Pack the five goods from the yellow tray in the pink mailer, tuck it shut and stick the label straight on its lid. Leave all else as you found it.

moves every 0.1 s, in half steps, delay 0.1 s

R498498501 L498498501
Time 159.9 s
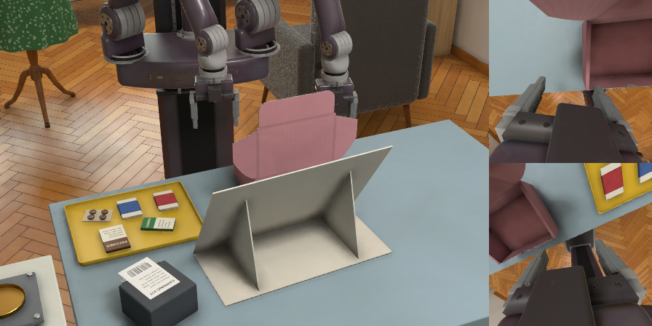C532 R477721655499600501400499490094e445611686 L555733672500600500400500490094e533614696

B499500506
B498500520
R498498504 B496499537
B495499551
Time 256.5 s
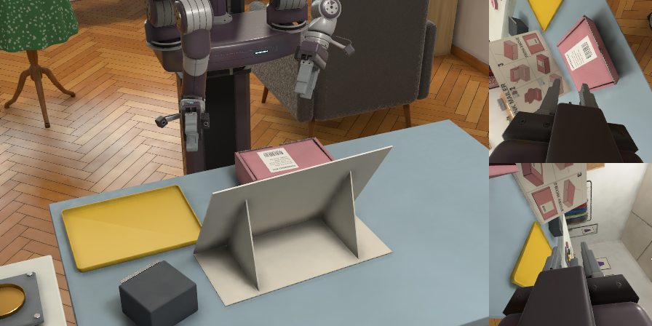C532 R462725639506500400500400500040e464658686 L534705663473579445534561571040e539602733

done
